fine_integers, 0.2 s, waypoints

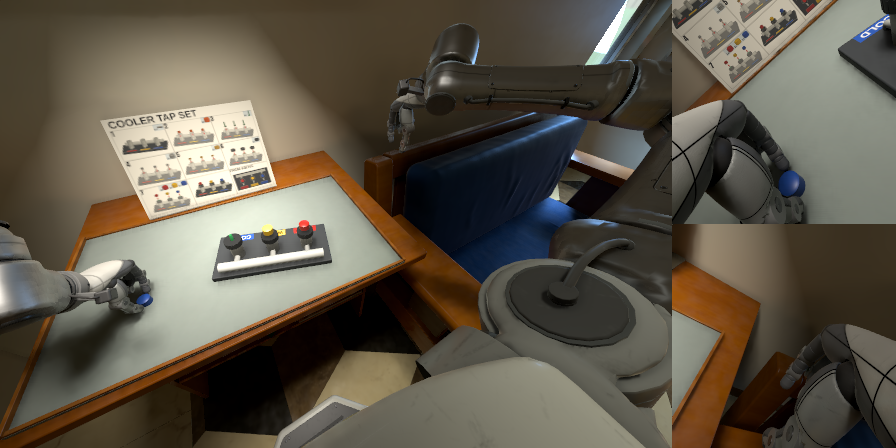R 569 -482 228, 0 0 -100, 97 -26 0, 29, tips 14 20 134, 17 82 135, 7 47 80, -11 43 71. L 554 222 28, 0 0 -100, -97 23 0, 19, tips 15 -26 134, 16 -75 136, 7 -47 80, -11 -44 71. Base. Camera 126 -41 503, 62 -35 -70, -49 -87 0
56942,-48214,22805,24944,19073,27,2852,1352,1958,13369,1664,8192,13512,717,4669,7966,-1057,4343,7123,55414,22239,2825,19468,-24641,11,1853,1458,-2616,13381,1632,-7454,13559,694,-4724,7965,-1073,-4353,7090,0,0,0

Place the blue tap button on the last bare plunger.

56905,-48196,22830,24941,19071,32,2854,1370,1880,13391,1666,8202,13512,718,4670,7977,-1058,4369,7061,55361,22269,2634,19455,-24654,14,1307,1557,-2956,13480,1629,-6917,13558,690,-4735,7931,-1073,-4370,7065,3,6,4
